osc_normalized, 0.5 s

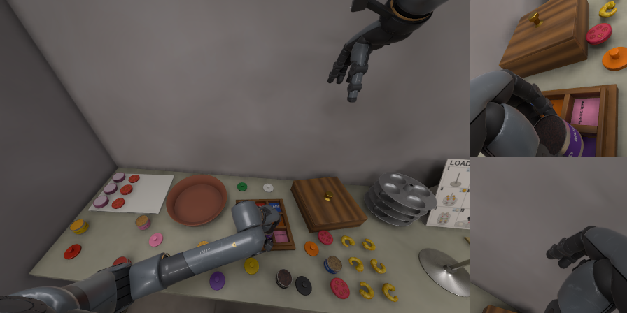R 577 -188 578, 0 0 -100, 100 0 0, 96, tips 17 -13 122, 29 106 123, 6 107 125, -18 107 121. L 438 -69 95, 0 0 -100, -74 68 0, 40, tips 18 -18 123, 26 -75 124, 6 -74 124, -14 -43 56. Base. Camera 133 11 725, 73 10 -67, 14 -99 0

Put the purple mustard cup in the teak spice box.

[0.000, 0.000, 0.000, 0.000, 0.000, 0.000, -1.00, 0.000, 0.000, 0.000, 0.000, 0.000, 0.000, 0.000, 0.000, 0.000, 0.000, 0.000, 0.000, -0.003, 0.004, -0.240, -0.001, 0.013, 0.000, 0.48, -0.005, 0.037, 0.017, 0.000, -0.017, 0.005, 0.000, -0.021, 0.006, 0.000, 0.000, 0.000, 0.000, 0.000, 0.000]
